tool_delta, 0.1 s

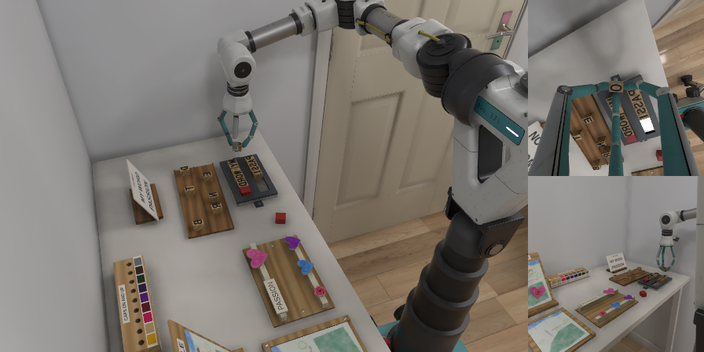R -81 825 1083, -5 99 9, 82 9 -56, 22, tips 0 -21 200, 17 11 200, -9 6 200. Base. Camera 892, 0 66 75, 100 0 0

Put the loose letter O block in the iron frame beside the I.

R469576492506494472486t500507498i493490497m500499500 B500500500
